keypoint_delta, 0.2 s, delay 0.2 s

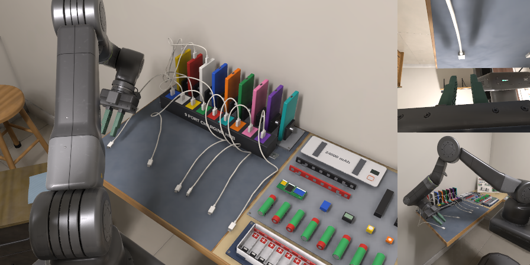R -283 781 865, -28 57 -77, 94 0 -35, 23. Base. Camera 836, -1 67 74, 100 2 0

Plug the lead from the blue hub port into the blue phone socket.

R502509500498499502497499501 B500500500
